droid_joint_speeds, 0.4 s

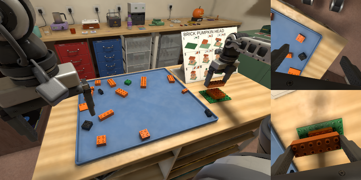R joints 67 88 -71 59 -88 86 -9, 321 -677 857, 0 0 -100, -35 -94 -1, 94. L joints 98 13 -76 105 -78 103 -86, 342 -9 997, 0 0 -100, 0 100 0, 110. Torso joints 339. Base. Camera 112 -47 1223, 65 -43 -62, -55 -84 0

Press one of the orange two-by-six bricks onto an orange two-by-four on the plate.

[-0.08, -0.01, -0.05, -0.11, 0.07, -0.11, -0.10, 0.23, 0.00, 0.00, 0.00, 0.00, 0.00, 0.00, 0.00, 0.00, 0.000, 0.000, 0.000, 0.000]
